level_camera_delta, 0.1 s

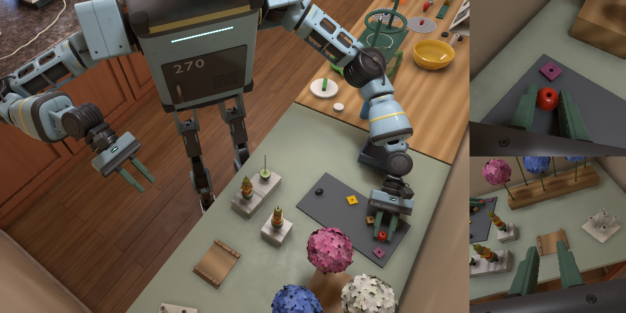R -269 681 434, 64 58 -51, -63 0 -78, 24. L 362 944 396, -28 57 -78, -94 0 34, 27. Base. Camera 972, -6 80 59, 100 7 0

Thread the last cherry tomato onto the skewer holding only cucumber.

L500500500500500500497 B500500500
